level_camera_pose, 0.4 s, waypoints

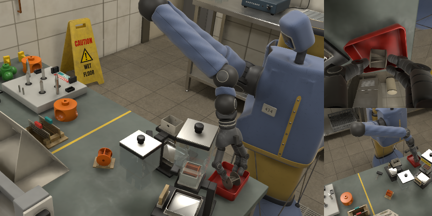R 330 909 1031, 20 94 -30, 83 0 55, 44, tips 0 -34 176, 15 33 178, -15 33 178. Base. Camera 975, 4 53 85, 100 -8 0
R582727508520594470583500555044t500500500i500500500m500500500 B500500500

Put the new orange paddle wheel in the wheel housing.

R557698511495595470568525569055t500495500i500505500m500506500
